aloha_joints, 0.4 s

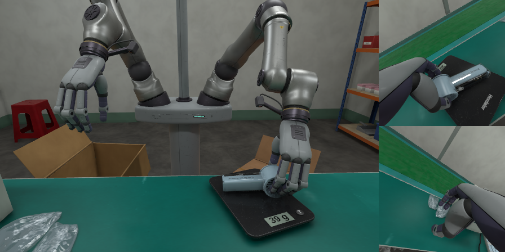R joints -13 36 102 -76 31 81, 636 -174 927, -1 0 -100, 98 -19 -1, 53, tips 17 16 137, 26 86 138, 5 86 138, -15 87 134. L joints 5 49 87 -14 12 3, 646 260 773, -9 -20 -97, -99 6 8, 50, tips 15 -18 137, 25 -84 138, 6 -85 138, -15 -84 134. Camera 1117 69 1090, -94 -4 -35, -3 100 -2
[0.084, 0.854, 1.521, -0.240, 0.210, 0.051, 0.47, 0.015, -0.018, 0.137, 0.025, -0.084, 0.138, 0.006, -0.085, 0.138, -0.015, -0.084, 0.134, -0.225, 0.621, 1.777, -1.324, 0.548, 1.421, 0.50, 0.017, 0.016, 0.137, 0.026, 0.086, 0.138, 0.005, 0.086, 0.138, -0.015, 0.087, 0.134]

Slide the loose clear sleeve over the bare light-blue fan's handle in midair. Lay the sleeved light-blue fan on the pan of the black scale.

[0.085, 0.854, 1.520, -0.234, 0.211, 0.046, 0.45, 0.016, -0.017, 0.137, 0.025, -0.085, 0.138, 0.005, -0.085, 0.138, -0.015, -0.085, 0.134, -0.225, 0.621, 1.777, -1.323, 0.547, 1.421, 0.50, 0.016, 0.016, 0.137, 0.026, 0.086, 0.138, 0.005, 0.087, 0.138, -0.015, 0.087, 0.134]
